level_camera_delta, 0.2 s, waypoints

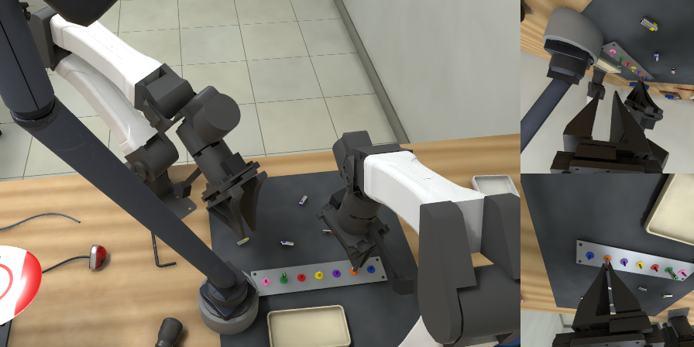R 184 741 431, -4 99 12, -84 3 -54, 7. L -13 675 457, 56 56 -62, 70 9 71, 23. Camera 780, 1 76 65, 100 -2 0

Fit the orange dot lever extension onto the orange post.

R500506501496500501495 L500499499501501501499
